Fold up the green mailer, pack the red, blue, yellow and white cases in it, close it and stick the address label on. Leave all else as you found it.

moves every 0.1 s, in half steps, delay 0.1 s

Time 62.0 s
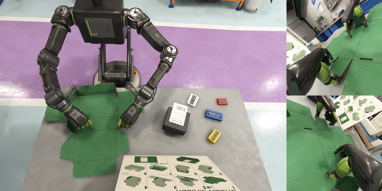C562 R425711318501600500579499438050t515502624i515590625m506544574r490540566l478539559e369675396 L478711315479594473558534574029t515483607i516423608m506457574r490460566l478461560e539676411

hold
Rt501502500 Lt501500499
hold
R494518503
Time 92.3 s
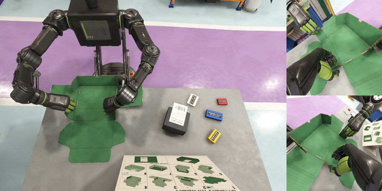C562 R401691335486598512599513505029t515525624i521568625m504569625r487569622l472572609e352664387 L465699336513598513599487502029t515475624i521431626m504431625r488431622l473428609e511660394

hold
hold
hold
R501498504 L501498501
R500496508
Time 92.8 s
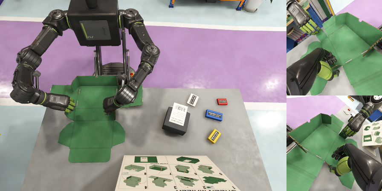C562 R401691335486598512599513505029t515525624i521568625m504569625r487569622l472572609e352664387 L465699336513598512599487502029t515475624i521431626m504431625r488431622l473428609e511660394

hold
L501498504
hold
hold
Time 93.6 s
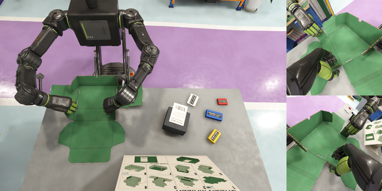C562 R401698335486598512599513504029t515525624i521568625m504569625r487569622l472572609e350666388 L465699336513598512599487501029t515475624i521431626m504431625r488431622l473428609e510660394

R506514503e504510499 L500498500
hold
L500498503
Rt500504500i500495500m500495500r500495500l500495500 Lt500495500i500506500m500505500r500506500l500505500
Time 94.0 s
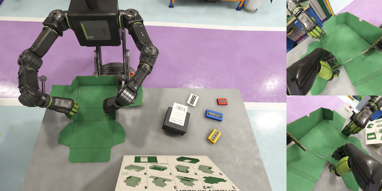C562 R402701335486598512599513504029t515525624i521568625m504569625r487569622l472572609e350669388 L465699335513598512599487501029t515475624i521431626m504431625r488431622l473428609e509660394

hold
Rt500504500i500495500m500495500r500494500l500495500 Li500506500m500505500r500506500l500505500
Rt500504500i500495500m500495500r500494500l500495500 Lt500496500i500506500m500506500r500506500l500505500
Ri500495500m500495500r500494500l500495500 Lt500496500i500506500m500505500r500506500l500505500
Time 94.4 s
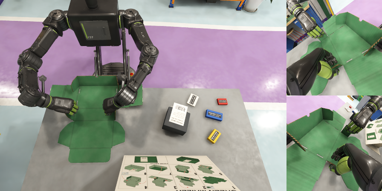C562 R402701335486598512599513504019t515529624i521563625m504564625r487563622l472566609e350669388 L465699335513598512599487501018t515470624i521438626m504437626r488438622l472434609e509660394

Rt500504500i500495500m500495500r500494500l500495500 Lt500496500i500507499m500506499r500506500l500505500
Rt500504500i500494500m500495500r500494500l500495500 Lt500496500i500507499m500506499r500506500l500505500
Rt500504500i500494500m500495500r500494500l500495500 Lt500496500i500506500m500505500r500506500l500505500
Rt500504500i500494500m500495500r500494500l500495500 Lt500496500m500504500l500505500
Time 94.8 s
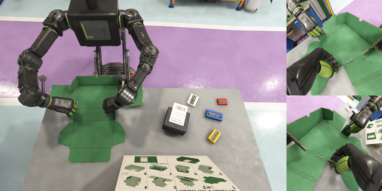C562 R402701335486598512599513504008t515534624i521556626m504557625r487556622l472559609e350669388 L465699335513598512599487501005t515465624i522446625m504445625r488445622l472440609e509660394

Rt500504500i500495500m500494500l500495500 Lt500495500m500504500l500505500
Rt500505500 Lt501491497i499505498m500501499r500504499l500507500
Rt501510497i499494498m500498499r501497499l500494500 Lt502480492i498511495m500503498
Rt502520492i499490495m501497497r501496498 Lt504473487i498515493m501506496r501505498
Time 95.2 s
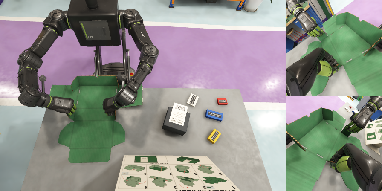C562 R402701335486598512599513504001t515536625i521552626m504552626r487552622l472554609e350669388 L465699335513598512599487501000t515463625i521448626m504447625r487449622l472448609e509660394

Rt503528487i499485493m501494496r501495498
R500498503497502500500t503526488m501493496l501499500 L501498504497500500500t504474488i500516493m501507497r501506497l501502500
R504498513484502498500t502526488i496484493m500492496l501499500 L501498513484500501500r501505497
R505496523470500498500t501528487m500494497 L501496521470500501500
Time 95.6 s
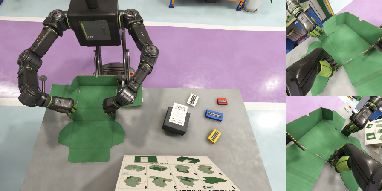C562 R403701335487599510599513503000t517537624i527550625m504551624r488551622l472549609e350669388 L464699335513599510599487500000t514462624i518449625m505448624r487449622l472451609e510660394

R505498528465500498500t502527488r501495497 L500498528465500501500i502516493e577506539
R504500527462502498500t504527488 L498500530465500501500
R502502525463502500500 L497504528463498500500r500503499
R501506524463500500500 L497508525463498500500
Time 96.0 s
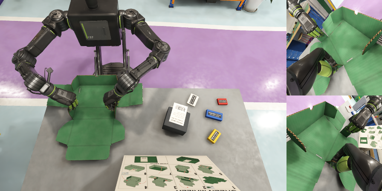C562 R404701340488598483599512500000t514538624i517550625m504551625r488551622l472549610e337673394 L464698340513598484599488504000t514462624i518449625m505449624r488449621l473451609e525661401

R501508524463500500500 L498510527465500501500
R501510524465500498500r500496498l500498499 L498514527465500501500
R501512524465500498500 L498516524463500500500
R500514523465502498500 L500518523466500500500
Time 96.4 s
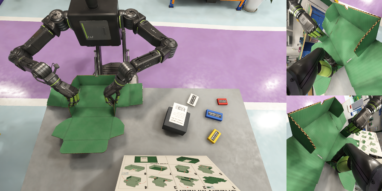C562 R404702344489589456599511497000t513538624i517550625m504551625r487551622l472549609e327677401 L464699344513589456599489507000t513462624i518449625m505449624r487449622l472451609e536664410

R498516521466502500500 L500520523466500500500
R500516520467502501500t507527488 L501522521467500498500e531516534
R500514511480500500500 L501518513480500500500e518508521
R500508503493500498500 Li502517492m500505497r501504498l499501499
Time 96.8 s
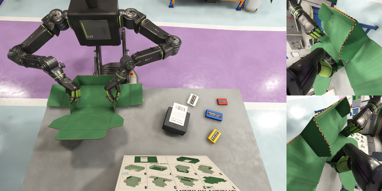C562 R404703348489576436599509494000t513538624i517550625m504551624r487551622l472549609e320681407 L463700347514575435599490510000t513462624i518449625m505449624r487449622l473451609e543666417

Ri502484493m501495498l499499500
hold
R500506500i501485494 L503512500t506473488i500515493m500505498r501503499
R501512507507498502500i497488494r501497499 L501514504507500499500
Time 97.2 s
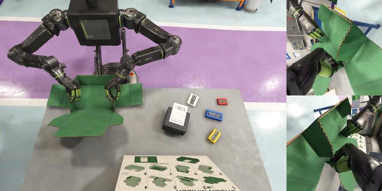C562 R404703348490574434599509494000t515538624i523550625m505551625r487551621l472549609e320681409 L463700348513574434599491509000t514462624i520450625m505449624r487450621l472451609e544666418

R500514514514496503500 L500518511514502497500i498513494
R500516514521496505500i502484493 L501522516521504496500i494509496m500504498r500502499
R500520514525496506500 L501524516526506495500
R500524514528494506500 L501526513528506495500i497514494l501500500
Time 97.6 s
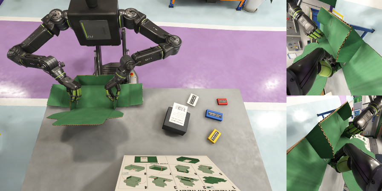C562 R404705351490580441599512499000t514538624i520551626m505551625r488550621l471549609e320680408 L463702350513580441599489506000t513461624i522448626m505449624r488450621l472452608e544666418

R500524511530494505500t507527487i499485493l500499499 L503526509531506495500i498516493
R498524507535494502500i498485493l502500499 L504526504534506498500t505475489i498518492
R497524500537492500500t506526488i500483492 L503524500534506500500
R496516479523496500500i503480491 L502518482525504500500i493515493
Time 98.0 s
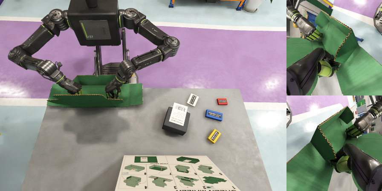C562 R404709353490591460599513507000t516540623i517552626m505551625r488549621l473548608e323680405 L463707353512591460599486498000t517461624i525448626m505449624r488450621l473452608e541665414

R498508458 L502510456
R498506446504500501500t503525489i501481492 L504506446i498519492
R499504445 L504504446t503476489i501521491
R499504450 L502504451
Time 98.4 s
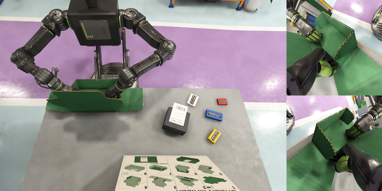C562 R404711345491594466599513509000t518539624i519552626m505551625r488549621l473548608e328680401 L463708344511594466599487496000t516460624i518447626m504448624r488450621l473452608e535667409

R499504459 L502504459
R499504476t501525489i500482492r500499500l499501500 L503504477t502476488i499518491
L502504493
hold
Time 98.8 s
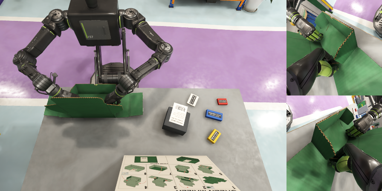C562 R405711338491594466599513509000t518540624i519552626m505551625r488549621l473549608e333679398 L463708338511594467599487496000t517461624i521448626m505449624r488450621l473452608e530667405

hold
R497504503 L503512503501502499500t501476489r500501500e501500501
R494506506t500519492i500485494m500496499 L506520506504506499500e500502500
Rt500507498i500495499m500499500e496496501 L506518506
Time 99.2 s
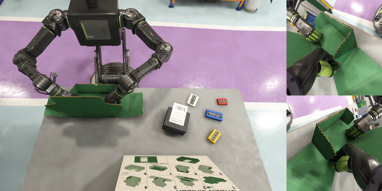C562 R405711338491593466599513509000t518539624i519552626m505551625r488549621l473549608e332680398 L464709338510594466599487493000t516461623i521448626m505449624r487450621l473452608e530667405

R496504504t500499500i500501500m500501500r500501500l500501500
R497504503t500497499i500504500m500503499r500503500l500503500
Rt500496499i500507500m500505499r500505500l499505500
Rt499486500i500517500m500514500r500518501l499515501 Lt500475489i499517493m500504499r500502499
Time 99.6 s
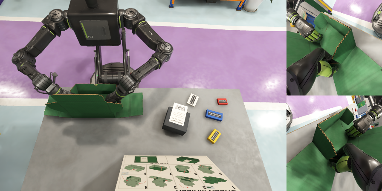C562 R404711339491594466599513509002t518536624i519554626m505553625r488551621l473551608e332679398 L464709338510594466599487493000t516461623i521448625m505449624r487450621l473452608e530667405

Rt498488501i501519500r500515500l499515501
Rt498494501i502518499r500511500
Ri502515499l501507500 Li500518491
Rt499501500i503511500m499501500
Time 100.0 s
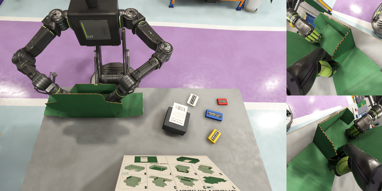C562 R404711339491594466599513509027t516526625i520569623m505566625r488568622l472568609e332679398 L464709338510594467599487493000t515461624i519449626m504449625r487451621l473452608e530667405

R503496503t499495499i503514500m499507500r500506500l501508500
R503460503503504500500t500482499i503526499m500518500r500513500l500518500 L501516504503504497500i498515493m500503498r501501500
R503420503503510497500t500474500i502532497m500522501r500522501l499521499 L503518506503508494500i497514494
R496404504504516496500i499514501m500520500l500515498 L504518504
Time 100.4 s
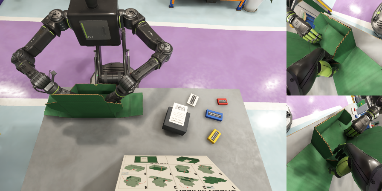C562 R404705339490594467599513507055t515515624i523590623m504579625r488577622l472583610e332677398 L464709338510594466599487491000t516462624i521449625m504450624r488451621l473452608e530667405

R489414506507520493500i498500503r500514499 Li500517492m500502499
R482440504510526490500l500505498 Li502520490
R473464504511530492500i499495502
R472478505511532492500l500503499 Li499517492
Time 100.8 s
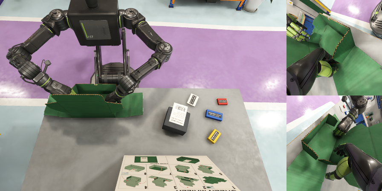C562 R401689340490596474599507490081t515499624i522596625m504594625r487595622l472595607e331670397 L464709338510594466598486490000t516462624i521449625m504449624r488451621l473452608e530667405

R473484507513532490500e474488517 Lt499474488i498515493r500503499
R473488507513532490500e473490518 Li498514494
R470488507513532490500e476496518 Li496511495
R470490509513530490500 Lt502472488i494513494m501504498
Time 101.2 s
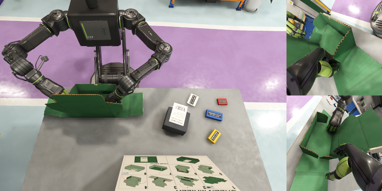C562 R394686342493599487593502463080t515499624i521595626m504594625r487596622l472596606e325668401 L464709338510594466599486490000t516463624i523450625m504450624r488452621l473452608e530667405

R470490507510530490500
R469498508511532492500 Li500514494r501503498
R466498511510532493500
R463502514507534493500 L500514500
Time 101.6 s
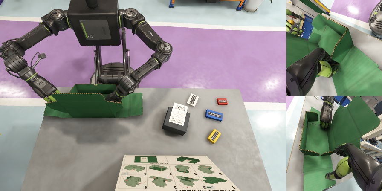C562 R388685344497600496583500444080t515499624i521595626m504595625r487596622l472596606e321668405 L464710338510594467598485490000t514463624i517451625m505450624r488452621l473452608e530667405

R462506518507534493500 Lt506472487i502514493r500502499
R459514523504534496500
R456520526501534499500
R453524529501534499500 Lt502472488i497512495
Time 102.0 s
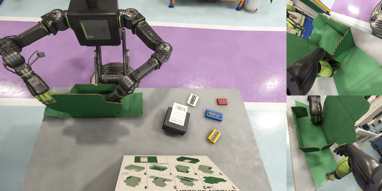C562 R379688348500600499565499424080t515499624i521595626m504595625r487596622l472596606e313669412 L463709338510594466598486490000t517463624i523451625m505451624r488453621l473452608e530666405

R454524530500534500500
R456524532501536501500
R454526530501536501500 Lt504471487i500513494
R453528529500534500500
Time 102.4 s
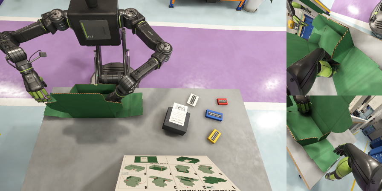C562 R368693355500600500542500409080t515499624i521595626m504595625r487596622l472596606e305669424 L464709338510594467598485490000t514463624i519451625m505451624r487452621l473452608e530667405

R453526529500534500500
R453524529501534499500
R457524528503532500500 Li499512494
R474514517501520501500
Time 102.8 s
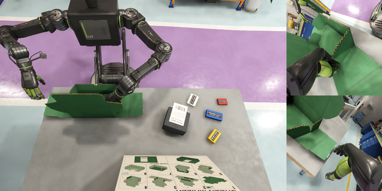C562 R358699361501600500517499401080t515499624i521595626m504595625r487596622l472596606e299668436 L464709338510594466598486490000t516463624i522451625m505451624r488452621l473452608e530667405

Li497510495m499503498r500501500
Li495507497
R504498501
Li498511495m500502499r501502499
